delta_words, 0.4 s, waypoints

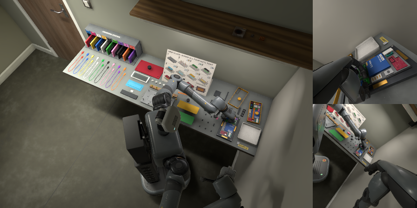R 235 1124 159, 1 97 -24, 50 21 84, 96, tips 17 -13 122, 29 106 123, 6 107 125, -18 107 121. L 408 1479 636, -1 100 0, -95 -1 30, 3, tips 17 -31 108, 25 -56 109, 6 -44 65, -13 -42 58. Base. Camera 2304, -7 88 47, 100 8 0

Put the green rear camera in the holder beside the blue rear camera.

R right 0t500500500i500500500r500500500 L down 1 open 3t500502500i500498500m500500500r500501501 B500500500
